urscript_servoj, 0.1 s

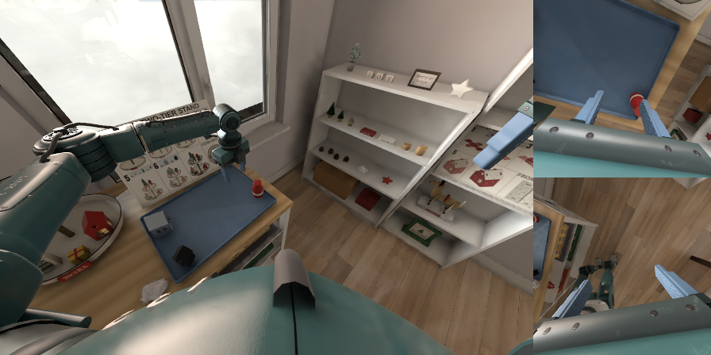R joints 129 73 -93 115 -63 115 -132, 328 -332 424, 0 0 -100, 0 -100 0, 110. L joints 79 30 -87 78 80 -86 103, 542 165 142, 2 2 -100, 83 -56 0, 62. Torso joints 471. Base. Head 6 46. Camera 110 9 580, 69 7 -72, 11 -99 0
servoj([2.2587, 1.2707, -1.6280, 2.0100, -1.1022, 2.0136, -2.3008]) # right
rq_move(0) # right
servoj([1.3872, 0.5310, -1.5217, 1.3621, 1.4000, -1.4970, 1.8056]) # left
rq_move(110) # left
set_torso([0.471])
set_base([0.000, 0.000, 0.0000])
set_head([0.1053, 0.7998])

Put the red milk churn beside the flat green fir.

servoj([2.2609, 1.2686, -1.6266, 2.0079, -1.0991, 2.0159, -2.2994]) # right
servoj([1.3788, 0.3842, -1.5473, 1.2099, 1.4136, -1.4547, 1.7513]) # left
set_torso([0.469])
set_head([0.1047, 0.7971])
